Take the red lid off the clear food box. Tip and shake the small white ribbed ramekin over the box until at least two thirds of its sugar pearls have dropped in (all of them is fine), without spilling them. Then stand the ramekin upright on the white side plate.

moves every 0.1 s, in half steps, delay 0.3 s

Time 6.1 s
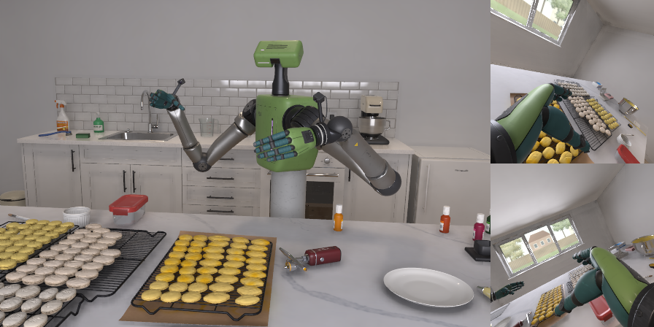C511 R425529702550523416428457445096t515488623i521606624m504606625r487607622l472604602e449605782 L512548560410536526533513594096t515512623i521394624m504394625r487393622l472396602e615586615

hold
Rt500499499i500502499
Rt500492497i500509496m500505498r500503499
Rt498485492i500518489m500512493r500509495l499505497
Rt500481488i500521486m500520487r500515490l499511492
Rt500484488i500514489m500514489r500516488l498517485
Rt500490491i500509492m500510492l499513488
Rt500496494m500506494r500508493
Ri500502497r500506495l499504495
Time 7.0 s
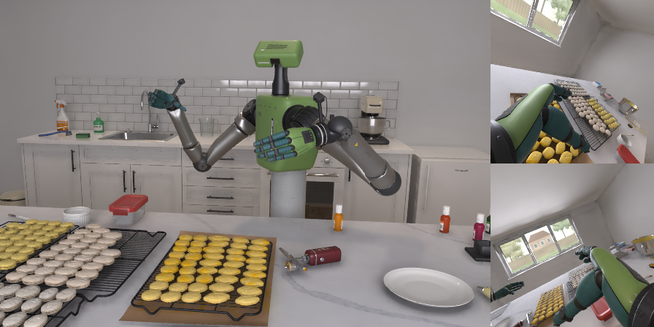C511 R425529702550523416428457445096t514474616i521621615m504619618r487616617l471610599e449605782 L512548560410536526533513594096t515512623i521394624m504394625r487393622l472396602e615586615

Rl499503496
Lt500501499i500498499
Lt500508497i500491496m500495498r500498499
Lt499515492i500484491m500490494r500492495l499495497
Lt501520487i500479485m500482487r500485490l499489492
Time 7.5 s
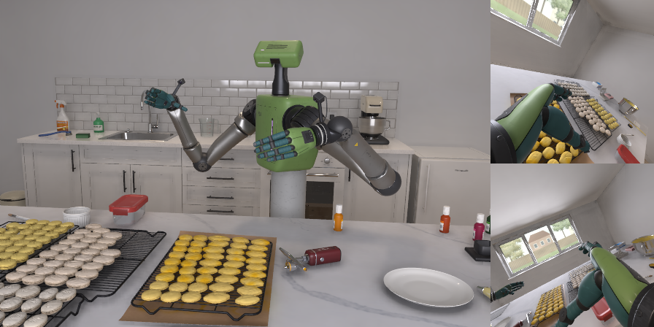C511 R425529702550523416428457445096t515464606i521630607m504630608r487630605l470623586e449605782 L512548560410536526533513594096t515512623i521394624m504394625r487393622l472396602e615586615

Lt501517487i500484488m500482486r500483488l498483485
Lt500510491i500490490l499487488
Lm500493495r500492494
Lt499501498i500498497r500494495l499496495
Rt500500501i500499501m500500501l501500500 Li500501501m500500501r500498499l500499498
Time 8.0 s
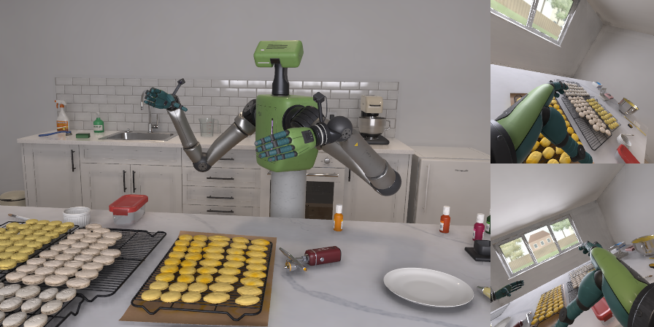C511 R425529702550523416428457445096t515464606i521630607m504630608r487631604l470623586e449605782 L512548560410536526533513594096t516531612i521375612m504376613r487379612l471385594e615586615

R495506493501508497500t500504506i500495505m500495505r500495504l501497503 L479516506497508497500t500495504i500506505m500505504r500505504l502504505
R486512486504520494500t500504505 L446544516491522493500m500506505
R481520479506526493500t500504504i500495504m500495504r500495504 L426560524486532492500t500496504i500506505m500506504r500506505
R481526477506530493500t500503501i500498501m500498500 L420564527484534493500t500497503i500504503m500505504
R480532476506530493500t500509505i500495503m500497501 L420560527486532492500t500497503r500502502
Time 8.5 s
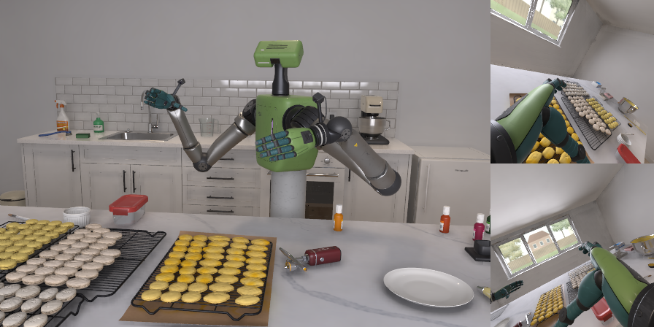C511 R424530701548523415427458447096t515465608i521628608m504629610r487630605l470622587e449605782 L511550560411537528535514593096t515535607i521372609m504371610r487372607l471379589e615586615

R479538474505530492500t500501500i500499500m500499500r500500501 L417558530486532491500t500497502
R480550469505530492500t500504502i500497502m500498502 L414556533486532491500t500499500i500502501m500501500
R479558467506528493500t500496498i500502499m500501500 L413552536486532492500t500494503i500505503m500503501e456460446
R478566466506526493500t500500501i500500501 L412550538486532492500t500499500i500501500m500501500
R479570463506526493500t500497499i500502499 L412548538486530491500t500495503i500502501m500501501
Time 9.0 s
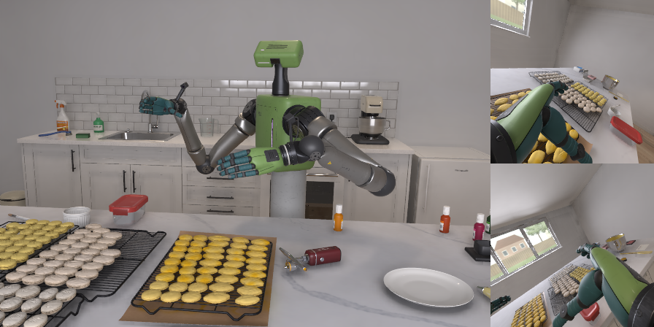C511 R417538695525526407412466467096t515473614i521621613m504623613r487625609l471618592e453608782 L489567569427549547563521575096t515529614i521379615m504379616r487378612l472382591e606584605

R483566468504522494500t500498499 L422540537488526492500t500502499i500497499m500498500e442434445
R488554475503516497500 L440530528492520495500i500497499e452444459
R490546480503512497500 L451522523492516497500m500499499
R491542482503510497500 L452518521492514497500
R489550478501510497500 L442520529492516495500e428558496
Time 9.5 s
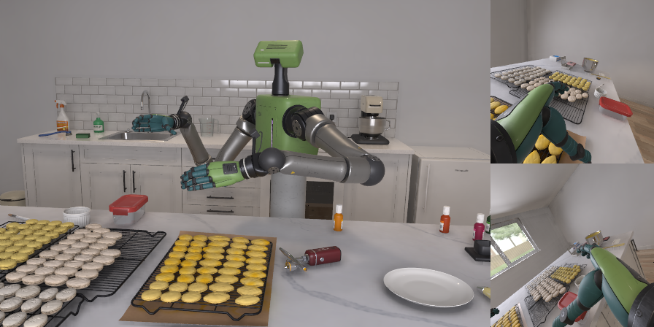C511 R411555685504529405405473487096t515470613i521623613m504624613r487625610l471618592e464618775 L467581579447560559583523551096t515525616i521382616m504380617r487378612l472382591e592570590

R487564473501512497500e532516500 L429524538492522495500e403582503
R487574471503512497500e530516506 L417528545489524494500
R487578471503512497500e527512509 L410524550488526492500
R490582468503512497500e530514501 L408520555488526492500
R488582468501510497500e524510501 L406516556487524494500
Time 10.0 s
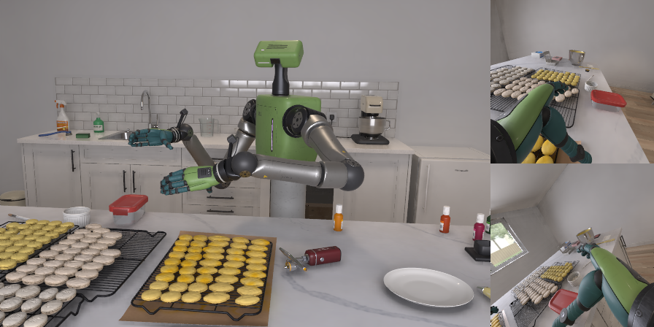C511 R408570679495531405403475497096t515470612i521623613m504624613r487625610l471618592e472623772 L452587587460567563591523534096t515527614i521379615m504379616r487378612l472382591e574577586

R490584468501510497500e520508503 L405510560488524496500
R488584470501508497500e515506501 L408506561490522495500
R490584469501506497500e511504500 L410502561490520495500
R490584469501506497500e504502500 L411496562490520495500
R493568477502506499500e506502493 L411492564492518495500
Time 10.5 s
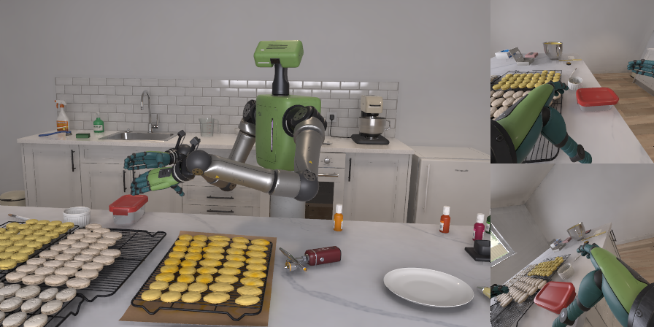C511 R404592671486534407403478507096t515470612i521623613m504624613r487625610l471618592e479626773 L427593602481576562598519508096t515527614i521379615m504379616r487378612l472382591e540584589

R498532490 L411490564492516495500
R501508497 L428490553492514497500
L466494528
hold
L501500497
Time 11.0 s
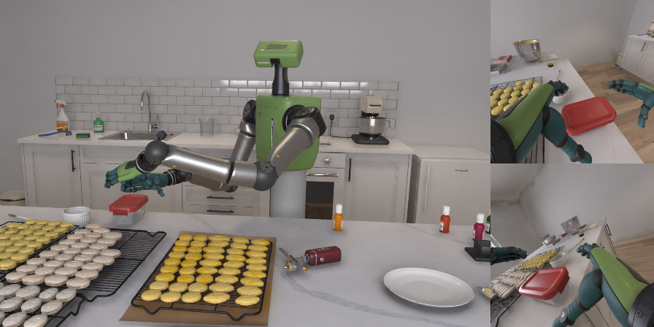C511 R402610664482535408403479511096t515470612i521623613m504624613r487625610l471618592e481627772 L403592620496581558598513488096t515527614i521379615m504379616r487378612l472382591e509578600

L500500500500500500500
L500500500
hold
R496506491t500505503i500496504m500496504r500495503l500499501 L498512507t500496503i500504503m500503503r500504503l500503503
R493520471i500497502m500499501 L496536523t500494503i500505502m500501500
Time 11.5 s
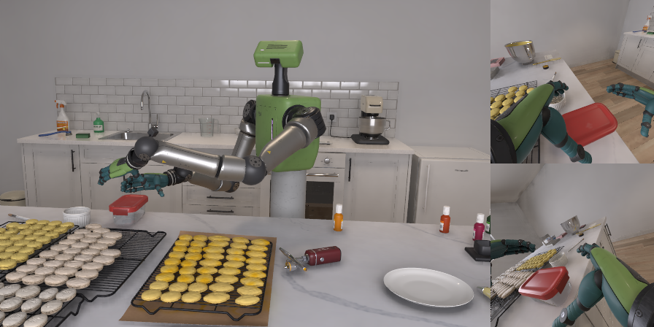C511 R402610665482535408403479511096t515470612i521623613m504624613r487625610l471618592e481627772 L399591623499583556598512485096t515527614i521379615m504379616r487378612l472382591e504575604

R492532456t500501500m500499501r500498501 L495556536500498500500t500499501i500503502m500501501r500503501l500501501
R491536450t500501501i500496502m500498501r500499501 L495564543t500498501i500504502m500501501r500501500l500501501
R493530453499500498500t500510505i500491504m500495502 L495558538t500489504i500508503m500505502
R495518459t501522509i500486506m500492503 L496548527t500501500i500499500m500502501
R495506465t500498499i500503499m500500501 L498538518501498502500
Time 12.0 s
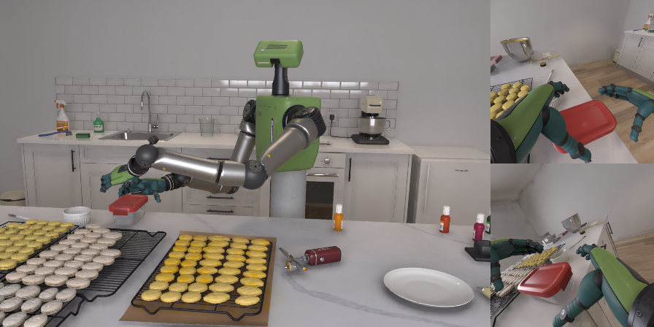C511 R401615658482535408403479511096t515473614i521620615m504622615r487621612l472616594e482627767 L398600628498583556598512485096t515523617i521383617m504380617r487382615l472384594e504579605

R495502465t500497499i500504499m500500501 L499534515t500506497
R498502473t500488494i500508496m500503499 L500526511500500500500t500502499i500499499
R499502485t500494497 L500514504
R499500498 L500504500
L500500500
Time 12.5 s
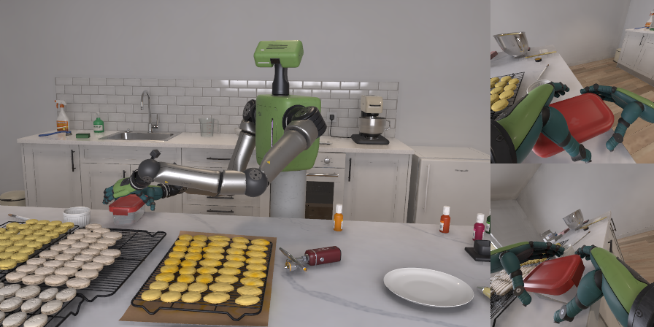C511 R399619647482535408403480511096t515480618i521616618m504618618r488620613l472616594e483626755 L398612635497582557598513486096t515523617i521383618m504383618r487382615l472385594e506587609

hold
Lt500494503i500505503m500504503r500505503l500505504
Lt500489506i500510506m500510506r500510506l500510507
Lt500489506i500511507m500511506r500511506l500511508
Li500511505m500512504r500511504
Lt500500499i500512503m500511502r500511502l500498498
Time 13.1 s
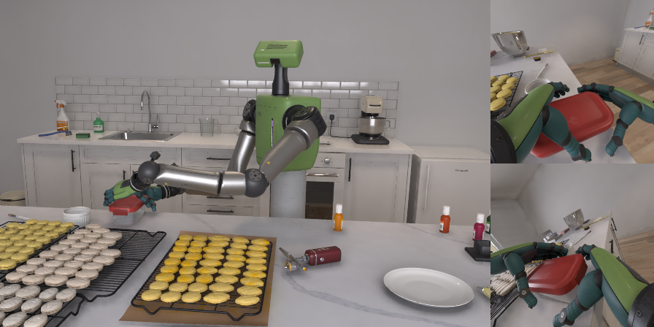C511 R399619646482535408403480511096t515474615i521619616m504620617r488620613l472616594e483626753 L398613635498582556598512486096t515521619i521386619m504385620r488385616l472388597e505587609

Lt499501499i500509501m500511500r500511500
Li500501500m500512500r500512500
Li500498500m500512500r500512500
Lt499494502i500504501m500499500r500503500l499503502
Lt499482505i500512502m500501500r500501500
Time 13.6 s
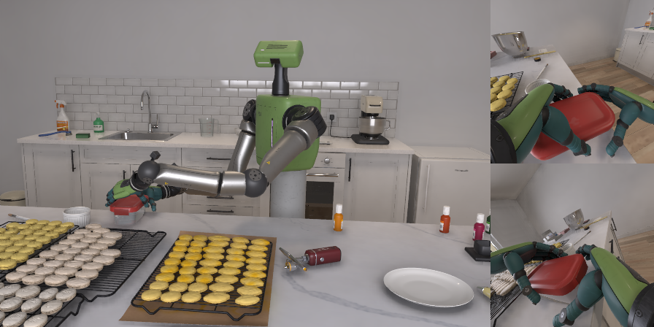C511 R399619646482535408403480511096t515474615i521619616m504620617r488620613l472616594e483626753 L397612635497583556598513486096t516517621i521402625m504404625r488404621l472393600e505587609

Lt499470505i499517502m500504500r500502500
Lt498469504i499517501m500509500r500504500
Lt496472503i500517501r501505500l499502501
Lt494475503i500519502m501510500r501506501
Lt493476503m501511500l500502501
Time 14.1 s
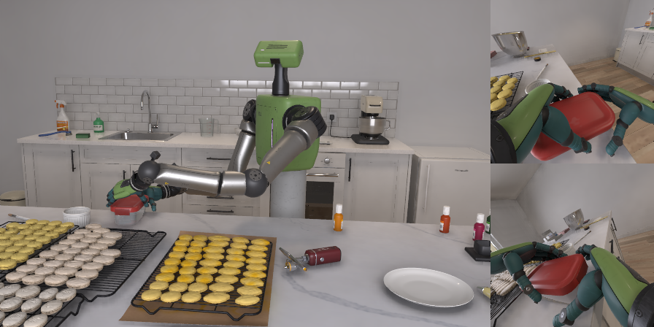C511 R399619646482535408403480511096t515474615i521619616m504620617r488620613l472616594e483626753 L398612635498583556598513486094t519512623i521402626m504404625r487407621l472395602e506587609

Lt492475503l500502502
hold
Rt504499501m500494504r499494505
Rt505508506m500488504r499486505 Lt492475503i501519502r501505500l499498499
Rt501516508m499488504r498486505
Rt495518506m498493504r496486504 Lt491475503
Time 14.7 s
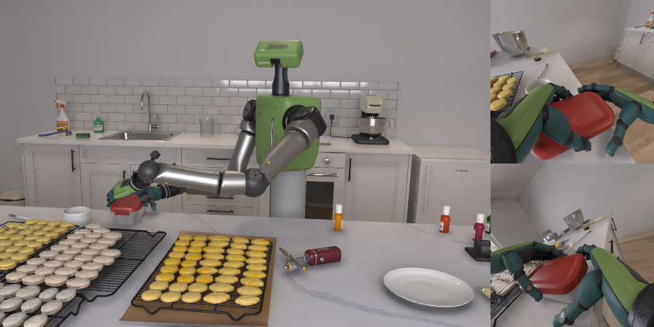C511 R399619646482535408403480511096t515474615i521619616m504619617r487620613l472616594e483626753 L398612635498583556598512486093t518511623i520402625m504404625r487406622l473396603e505587609

Rt494527505m498494504r496488503 Ll500502501
Rt496528504m499494504r497488503
Rt498520503m500492503r499488502
Rt498520502m500491503r500489502 Ll500499499
Rt497522501m500490502r501490501
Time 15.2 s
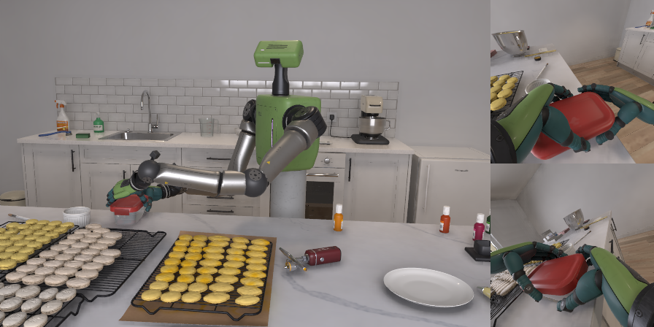C511 R399619646482535408403480511096t513500625i521619616m502605624r483599621l471616594e483626753 L398612635498583556598512486093t517511623i521402626m504404625r487406622l473395602e505587609

Rt497524500m500490502r501490501
Rt497527499m500489501r500490501 Lt495476503l499500500
Rt496527499m501489501
Rt494528498
Rt492528498 L503504503
R494506500 L503502503
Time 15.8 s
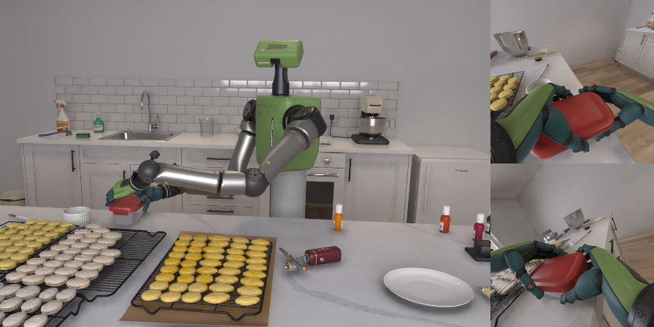C511 R400619646483535408403480511084t512507627i521619616m502594629r483587624l471616594e483626753 L397612635497583556598512487093t515511623i521401625m504403625r487405622l472394601e505587609

R494508500 L503498503t496477503
L503494503502502499500
L503488503504504500500
L503480503506504500500i500521502
L503466501
L501446502500502500500t498478503r502507501
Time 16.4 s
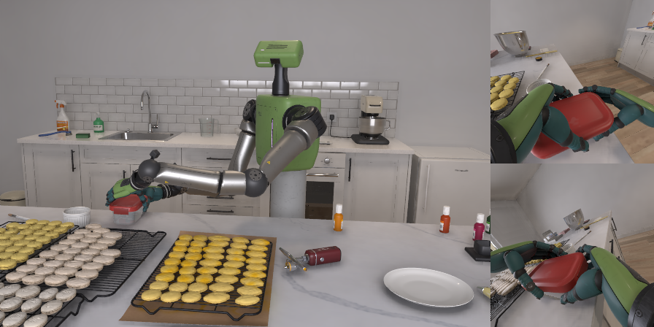C511 R400619646482534408403480511084t510507627i521619616m502594629r483587624l471616594e484626753 L397611635497582557599512488093t514510623i521401625m504403625r487405622l472394601e506587609

L501444502e494472485
L501468502498502501500
Lt501478503i499520501r501506500
L500500500500502500500
hold
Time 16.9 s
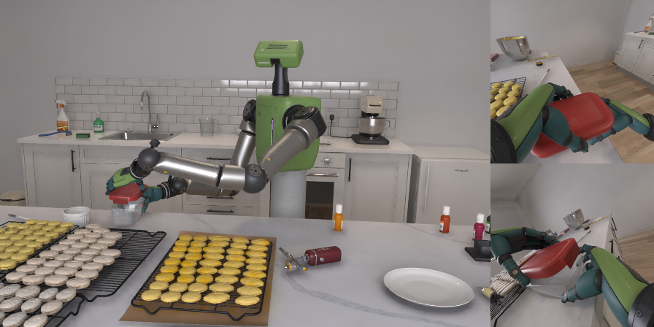C511 R399619646482534408403480511083t510509627i521619616m502596629r482587624l470616594e483626753 L398601636497581558598512487093t513511623i522402626m504403626r488405622l472394601e505583607

hold
Rt500513500m500493500r501495500 L539494489
Rt500501500m500499500r500499500l500501500 L578492480497500499500
Rt499499500i500501499m500501500r500501500l500501499 L597494473t501478503m499511500r500506501
Rt498498499i500502498m500501499r500501500l500502498 L596500476
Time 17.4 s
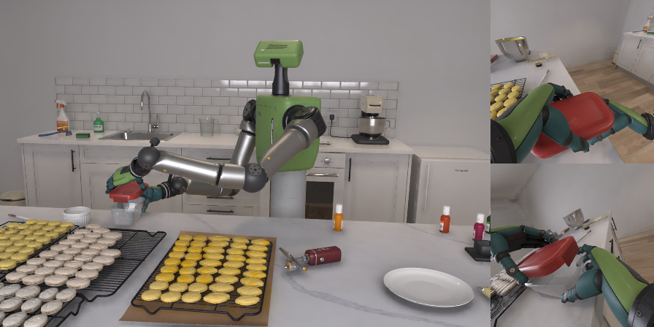C511 R399619646482535408403480511083t510509627i521619616m502596629r482587624l470616594e483626753 L399600636498582558598513486093t515511623i521402625m504403626r488405622l472394601e505582607

Rt498499500i500503498m500502499r500502500 L594510477
R501500504t499498500i500504498m500503499r499503500l500503498 L589520476
R505498528t501483495i500508494m501513494r501511499l499505495e494504534 L582534479
R505494556t502474491i500507494m501519490r500523494l500504496e493506560 L573544483
R501490568t503473489m501514491r501524491l500505493 L559552486
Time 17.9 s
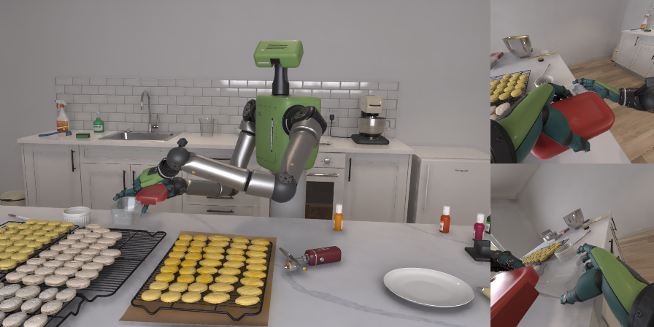C511 R399620646482535408403480511088t510507627i521621614m502599628r483590624l470618592e483626753 L424601629498582557598512486093t516511623i521402625m504403626r487405622l472394601e527587595

R494484569t504480491i500502498m501512493r504520490 L545560489
R482478571t503488494i500501499m501507495r502510494l500501499 L528560494
R472472573t501494496m501505497r503507495l501499502 L516552496t498479503r501505500
R462464573t500498498i500499501 L507530497
R457460572i500498503l501497504 L502510499
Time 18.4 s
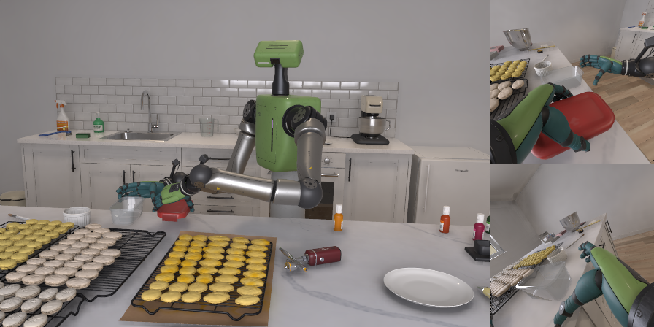C511 R399617662482535408403480511096t514474616i521629607m503620617r485619614l469624584e482627767 L440614625498582557598512486093t516511623i521402625m504403626r487405622l472394601e547591592

R453458574i500496504l501496504e447458578
R456462569i500496504e452456574
R475478542i500495503e474472542
R492490514i500496503e492490514
hold
